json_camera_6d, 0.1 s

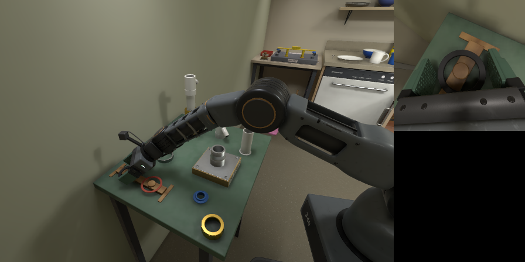R -246 138 673, -77 59 25, -14 -54 83, 82. Camera 513, -1 -83 -55
{"arm": {"position": [-0.246, 0.138, 0.673], "rotation": [-0.621, -0.605, -0.499, -0.140, -0.540, 0.830], "gripper": 0.082}}

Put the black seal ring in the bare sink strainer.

{"arm": {"position": [-0.246, 0.138, 0.673], "rotation": [-0.621, -0.606, -0.497, -0.137, -0.541, 0.830], "gripper": 0.072}}
